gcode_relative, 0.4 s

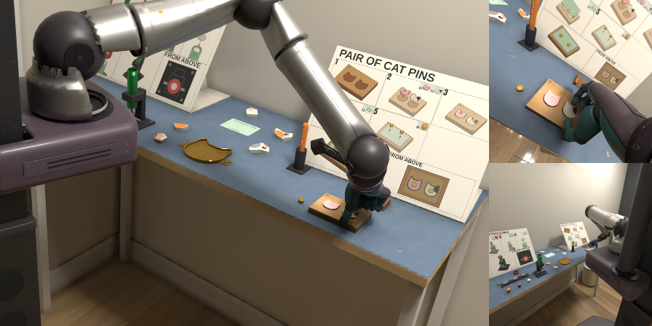R 559 -254 11, -2 11 -99, 94 35 2, 19, tips 17 23 106, 17 70 108, 6 45 63, -10 42 56, -22 41 51. Base. Camera -332 -904 675, 59 66 -47, 78 -61 11

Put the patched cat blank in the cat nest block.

G91 G1 X1.4 Y2.6 Z35.1 A-0.6 B-0.2 C0.5 S20.8
M100 (ring) 0.1 -0.2 1.3
